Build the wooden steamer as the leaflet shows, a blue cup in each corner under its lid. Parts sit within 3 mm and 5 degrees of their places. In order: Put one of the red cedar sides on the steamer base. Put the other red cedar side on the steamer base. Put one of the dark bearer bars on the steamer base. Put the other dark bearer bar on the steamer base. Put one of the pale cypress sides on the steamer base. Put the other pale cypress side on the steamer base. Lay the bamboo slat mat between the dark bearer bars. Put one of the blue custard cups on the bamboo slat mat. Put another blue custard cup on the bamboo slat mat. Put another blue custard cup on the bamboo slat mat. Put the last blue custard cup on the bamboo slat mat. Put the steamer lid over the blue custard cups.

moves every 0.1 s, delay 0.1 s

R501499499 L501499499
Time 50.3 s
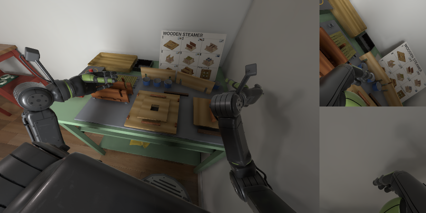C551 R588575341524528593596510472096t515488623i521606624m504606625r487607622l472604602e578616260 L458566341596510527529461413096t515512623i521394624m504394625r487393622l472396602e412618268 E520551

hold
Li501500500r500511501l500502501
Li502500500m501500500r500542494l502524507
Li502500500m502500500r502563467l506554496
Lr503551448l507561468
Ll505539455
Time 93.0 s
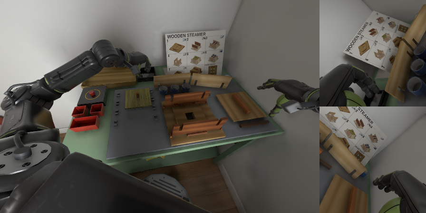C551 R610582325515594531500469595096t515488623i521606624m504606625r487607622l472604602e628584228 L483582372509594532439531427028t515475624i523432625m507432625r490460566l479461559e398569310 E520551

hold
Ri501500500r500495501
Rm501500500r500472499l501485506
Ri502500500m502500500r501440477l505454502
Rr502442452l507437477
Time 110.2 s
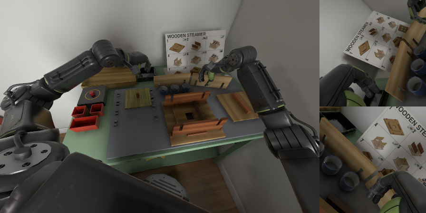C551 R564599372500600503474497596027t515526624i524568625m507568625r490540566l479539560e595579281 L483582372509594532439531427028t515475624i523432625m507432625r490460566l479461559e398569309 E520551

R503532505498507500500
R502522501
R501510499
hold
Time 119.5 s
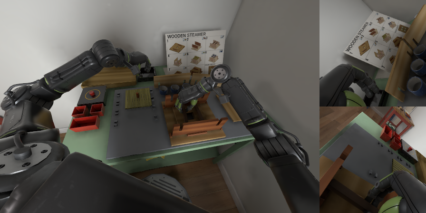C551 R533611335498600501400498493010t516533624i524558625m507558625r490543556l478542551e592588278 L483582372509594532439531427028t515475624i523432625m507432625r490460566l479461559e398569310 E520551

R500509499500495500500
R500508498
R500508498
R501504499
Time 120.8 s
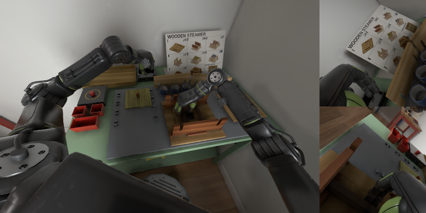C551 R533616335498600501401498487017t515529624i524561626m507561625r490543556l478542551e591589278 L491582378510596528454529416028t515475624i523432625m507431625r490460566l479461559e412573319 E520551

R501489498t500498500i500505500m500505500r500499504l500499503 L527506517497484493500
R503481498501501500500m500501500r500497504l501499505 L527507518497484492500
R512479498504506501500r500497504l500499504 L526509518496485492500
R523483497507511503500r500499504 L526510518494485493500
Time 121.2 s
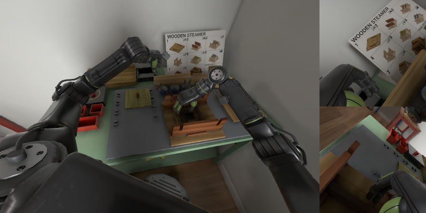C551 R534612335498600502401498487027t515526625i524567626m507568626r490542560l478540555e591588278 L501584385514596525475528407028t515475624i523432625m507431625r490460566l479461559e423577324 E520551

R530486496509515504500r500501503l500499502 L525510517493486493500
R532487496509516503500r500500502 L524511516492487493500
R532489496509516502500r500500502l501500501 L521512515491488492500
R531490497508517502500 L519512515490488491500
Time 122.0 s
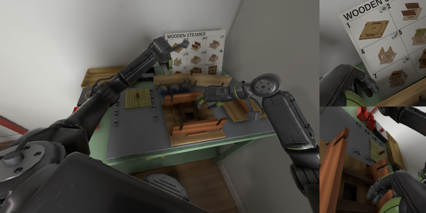C551 R559602334498596527405490531026t515526625i524567626m507567626r490540566l479539559e612592257 L520596399530595508515504401028t515475624i523432625m507431625r490460566l479461559e450580329 E520551

R533490498505518501500 L502508501499498498500
R533490498504518502500
R534490498504518502500
R534490498503517502500
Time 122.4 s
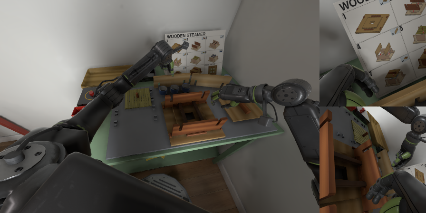C551 R574598334504594534417484553026t515526625i524567626m507567626r490540566l479539559e618591247 L521600401534594506518500402028t515475624i523432625m507431625r490460566l479461559e452581329 E520551

R534490499503517502500
R534490499503518503500
R534491499502518504500
R533491499501517504500
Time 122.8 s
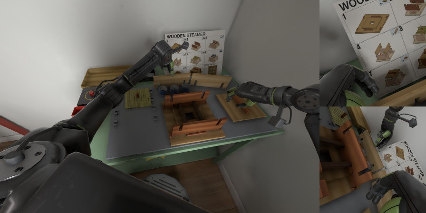C551 R589594334509593536434478572026t515526625i524567626m507567626r490540566l479539559e622590238 L521600401534594506518500402028t515475624i523432625m507431625r490460566l479461559e452581329 E520551

R533490499501517504500
R534490500501517504500
R533491500501517505500
R533491499501517505500
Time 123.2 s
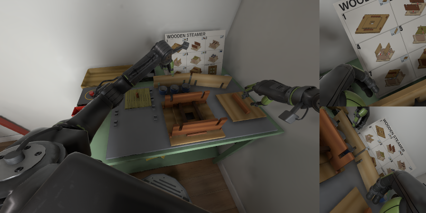C551 R606590333512593535459473587026t515526625i524567626m507567626r490540566l479539559e625588232 L521600401533594506518500402028t515475624i523432625m507431625r490460566l479461559e452581329 E520551

R534490499500517505500
R533490500500517504500
R534490500501518504500
R533491499501518503500
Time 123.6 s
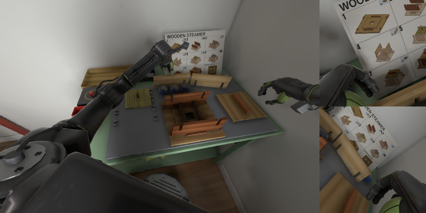C551 R619587333513594532481471594026t515526625i524567626m507567626r490540566l479539559e626586231 L521600401533594506518500402028t515475624i523432625m507431625r490460566l479461559e452581329 E520551

R532491499501517502500
R528491500501516501500
R520493500501512500500
R512495499501508499500
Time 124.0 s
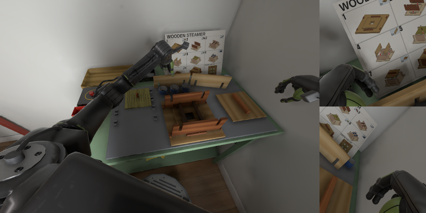C551 R633583333517594529507469595026t515526625i524567626m507567626r490540566l479539559e627584231 L521600401533594506518500402028t515475624i523432625m507431625r490460566l479461559e452581329 E520551

R506497499
hold
hold
hold
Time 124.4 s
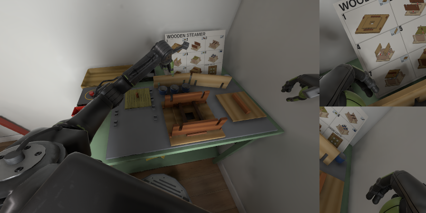C551 R637582333520594529513468594026t515526625i524567626m507567626r490540566l479539559e627584232 L521600401533594506518500402028t515475624i523432625m507431625r490460566l479461559e452581329 E520551

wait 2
R496499500
hold
L498498500
hold
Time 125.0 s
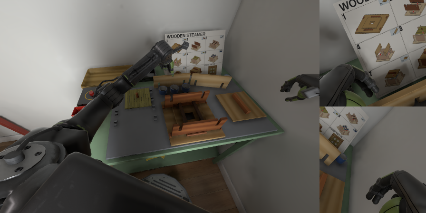C551 R636582333520594529513468594026t515526625i524567626m507567626r490540566l479539559e627584232 L521600401533594506518500402028t515475624i523432625m507431625r490460566l479461559e452581329 E520551

hold
L501505499m500501500e500500500
L502511499t501499500e501503499
L501514499t501495499i500502499m500502499r500500499e501505498
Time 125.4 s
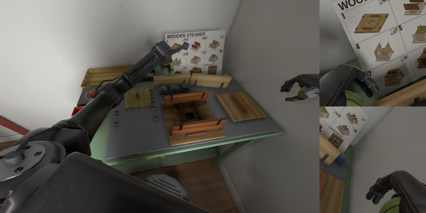C551 R636582333520594529513468594026t515526625i524567626m507567626r490540566l479539559e627584232 L522601401534594506518500402028t515475624i523432625m507432625r490460566l479461559e452581329 E520551

L500514499t501500500i501500500m499500500r500501500
L499512499t500495499i500502500m500503499r500500499
L498511499t501489497i499505499m500505498r500500497l500500498
Lt501482495i499509498m500509497l501500497
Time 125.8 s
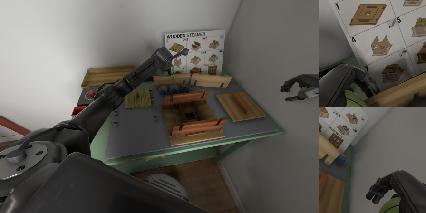C551 R636582333520594529513468594026t515526625i524567626m507567626r490540566l479539559e627584232 L522607401533594506518500402022t515471624i524434625m506434625r490460566l479461559e452583328 E520551

Lt500504501i500499500m500498501r500500501l500500501
L499499499t499510503i501496501l500500502
Lt500500501i500501500m500500501r500500501l500500501
Lt501485495i499508498m500508497r500500498l500499498
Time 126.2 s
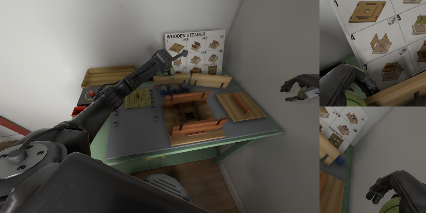C551 R636582333520594529513468594026t515526625i524567626m507567626r490540566l479539559e627584232 L522608401533594506518500402021t515470624i524435625m506434625r490460566l479461559e451584328 E520551

Lt500497501i500503501m500503501r500500501l500500501
Lt499505501i501498501m500502501l500500501
Lt500498500i500501500m500501500r500500501l500500501
Lt502483494i499508497m499508496r500500497l501500497
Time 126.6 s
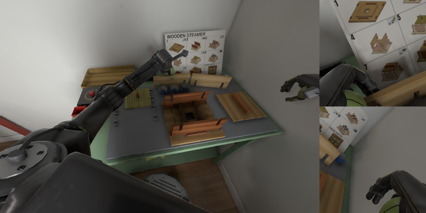C551 R636582333520594529513468594026t515526625i524567626m507567626r490540566l479539559e627584232 L522608401533594506518500402014t515467624i524438625m506439625r490460566l478461559e451584328 E520551

Lt503474490i498512496m499511495
Lt502478491m499511495r500500497l501499497
L499493499i498511496r500500497l501500498
L499485499m500511495r500500497l500500498
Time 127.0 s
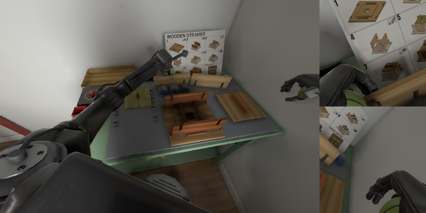C551 R636582333520594529513468594026t515526625i524567626m507567626r490540566l479539559e627584232 L522608401533594506518500402007t515461623i523440624m506440624r490460562l479460556e451584328 E520551

L499472500r500500497l500500498
L499460500r500500497l500500498
L499451497500501500500
L499446494500503500500r500499498l500499498
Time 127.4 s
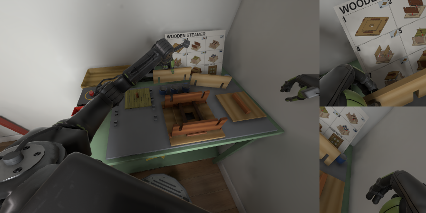C551 R636582333520594529513468594026t515526625i524567626m507567626r490540566l479539559e627584232 L522596401534594506518500402007t515461623i523440624m506440624r491460559l479460554e453580329 E520551

L499448488500507500500e499475507
L498454481500513500500e493478506
L497465475500516500500r499499499l500499499
L497475473499518500500
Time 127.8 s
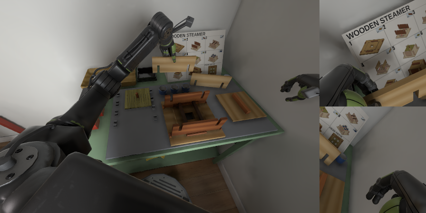C551 R636582333520594529513468594026t515526625i524567626m507567626r490540566l479539559e627584232 L522575395534594502504500400007t515461623i523440624m506440624r491459557l479459552e452570332 E520551

L499484472499519500500
L499489472500519500500r500499499
L499493472500519500500
L498495472500519499500
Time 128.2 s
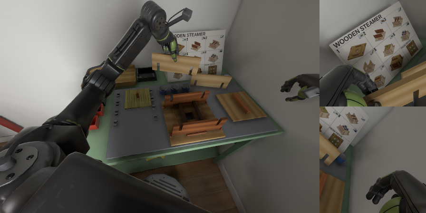C551 R636582333520594529513468594026t515526625i524567626m507567626r490540566l479539559e627584232 L522569382532594493477500403007t515461623i523440624m506440624r490458556l478459551e447569332 E520551

L498497472499519499500
L498499472499518500500
L499501472500518500500
L500502472500519500500
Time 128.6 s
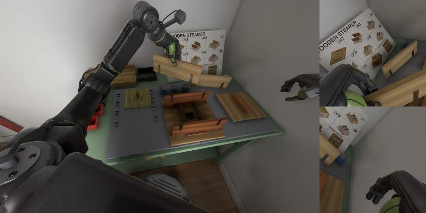C551 R636582333520594529513468594026t515526625i524567626m507567626r490540566l479539559e627584232 L522568370529594484451500413007t515461623i523440624m506440624r490458556l478459551e443572331 E520551

L499504472499519500500
L499504471499519500500
L499505471500518500500
L500506471500518500500
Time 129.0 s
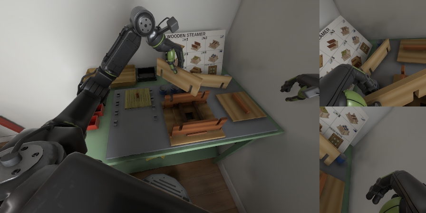C551 R636582333520594529513468594026t515526625i524567626m507567626r490540566l479539559e627584232 L522571358523594476429500429007t515461623i523440624m506440624r490458556l478459551e440575330 E520551

L500507472500519500500
L500507472500519500500
L499508472499519500500
L499508471499519500500
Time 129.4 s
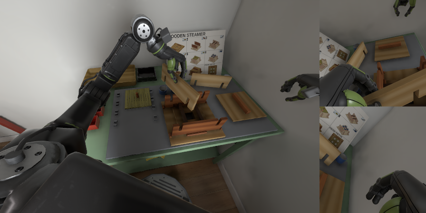C551 R636582333520594529513468594026t515526625i524567626m507567626r490540566l479539559e627584232 L522574346516594471413500451007t515461623i523440624m506440624r490458556l478459551e440579329 E520551

L500509472500518500500
L500509474500516500500
L499507479499513500500
L499505485499510500500
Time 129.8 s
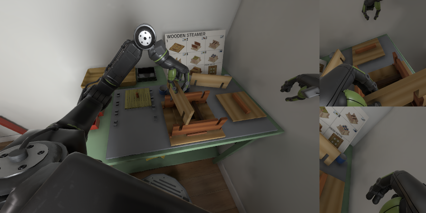C551 R636582333520594529513468594026t515526625i524567626m507567626r490540566l479539559e627584232 L522579334508594468403499475007t515461623i523440624m506440624r490458556l478459551e440582328 E520551

L499502491500506499500
L499500496
L499499499500500500500
hold
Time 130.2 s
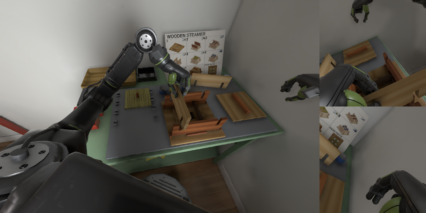C551 R636582333520594529513468594026t515526625i524567626m507567626r490540566l479539559e627584232 L522580331506594467402500482007t515461623i523440624m506440624r490458556l478459551e441584327 E520551

hold
L498500499500500499500t501480491r500499499
L497502499500501497500
L497503499500501497500
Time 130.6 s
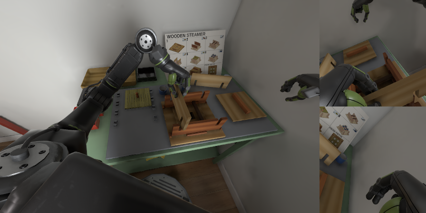C551 R636582333520594529513468594026t515526625i524567626m507567626r490540566l479539559e627584232 L521580331506594467402500482007t515461623i523440624m506440624r490457556l478459551e441584327 E520551

L497504499500501498500
L497509499
L498516499501500499500
L499521499
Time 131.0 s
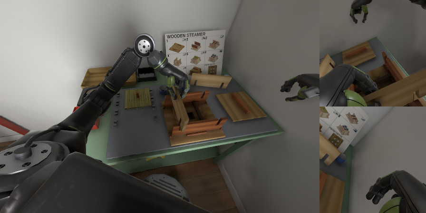C551 R636582333520594529513468594026t515526625i524567626m507567626r490540566l479539559e627584232 L521584331508594467401503484007t515461623i523440624m506440624r490457556l478459551e439587325 E520551

L499523499500500500500
L499518500
L499512500
L499509499
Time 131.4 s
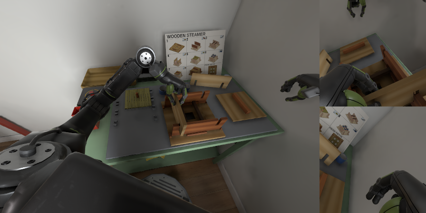C551 R636582333520594529513468594026t515526625i524567626m507567626r490540566l479539559e627584232 L521593331509594467401503484007t515461623i523440624m506440624r490457556l478459551e436592322 E520551

L499509499
L498514499
L498519500
L499518500
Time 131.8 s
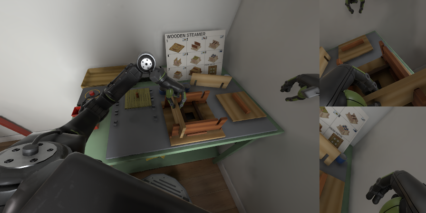C551 R636582333520594529513468594026t515526625i524567626m507567626r490540566l479539559e627584232 L521598331509594467401503484007t515461623i523440624m506440624r490457556l478459551e435594320 E520551

L499514499
L499511499
L499507499
L499503499
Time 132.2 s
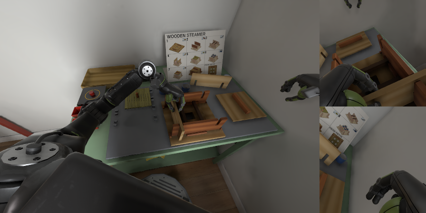C551 R636582333520594529513468594026t515526625i524567626m507567626r490540566l479539559e627584232 L521605331509594467401503483007t515461623i523440624m506440624r490457556l478459551e433597318 E520551

hold
L499500500
hold
Lt500485494i499508497m499509496
Lt500495498i500503499m500503499
Lt500501500i500499500m500499500
L499500499t500503500i500497500m500497500
Lt500504500i500495500m500495500
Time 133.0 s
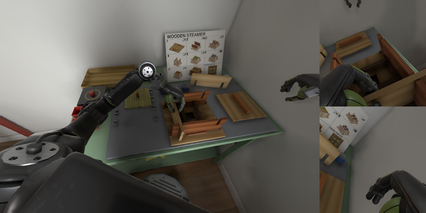C551 R636582334520594529513468594026t515526625i524567626m507567626r490540566l479539559e627584232 L521605331509594467401503483009t515463623i523439625m506439624r490457556l478459551e433598317 E520551

Lt500510501i500492501m500493501r500502504l500500503
Li500496501m500496501r500501503l500501503
Lr500502507l501502506
L499497500r500501504
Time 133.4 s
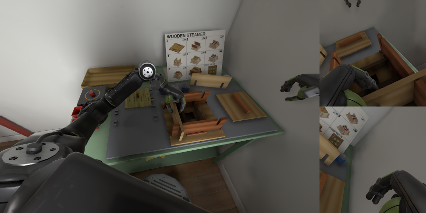C551 R636582334520594529513468594026t515526625i524567626m507567626r490540566l479539559e627584232 L521606331509594467401503483024t515471624i523432625m506433625r490459558l478459553e433598317 E520551

L499490500l500500503
L498482500m500499500r500500502l500500502
L496477502504498499500t500501500r500500502l500500502
L492475505508496498500r500500502
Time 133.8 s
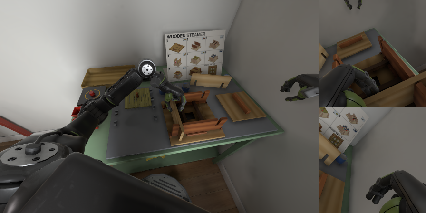C551 R636582333520594529513468594026t515526625i524567626m507567626r490540566l479539559e627584232 L521602331509594467401503484026t515473624i523433625m506433625r490460563l478460558e434596319 E520551

L488479508511493498500r500500502
L485485511514491498500
L483490514515491498500
L481491515514490498500
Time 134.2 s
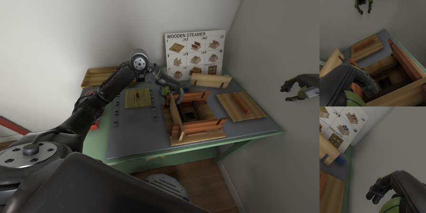C551 R636582333520594529513468594026t515526625i524567626m507567626r490540566l479539559e627584232 L517594335514598484404509475027t515474624i523433625m506432625r490460565l478461559e429592319 E520551

L480491517513489498500
L479491520513487499500
L476491523511486499500
L473490526509485499500
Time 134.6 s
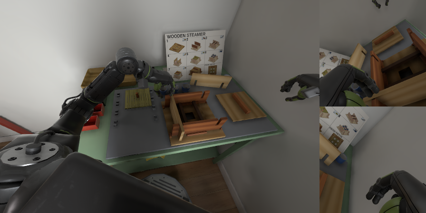C551 R636582333520594529513468594026t515526625i524567626m507567626r490540566l479539559e627584232 L509590344517598506409518462027t515474624i523433625m506432625r490460566l478461559e420591316 E520551

L471490528507484499500
L470490530505483498500
L470491531504483498500
L471491530504484498500
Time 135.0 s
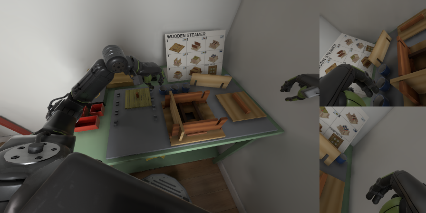C551 R636582334520594529513468594026t515526625i524567626m507567626r490540566l479539559e627584232 L497586357516597520421525444027t515474624i523433625m506432625r490460566l478461559e411588313 E520551

L473491528505485499500
L476493524505486500500
L483495516504490500500
L490497509503494501500
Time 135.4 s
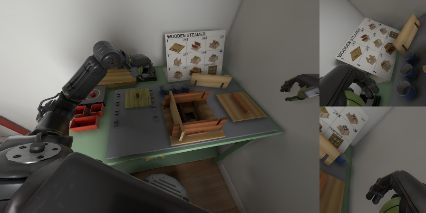C551 R636582334520594529513468594026t515526625i524567626m507567626r490540566l479539559e627584232 L486583369512595530435530430027t515474624i523433625m506432625r490460566l478461559e407586311 E520551

L495498504502497501500
hold
hold
hold
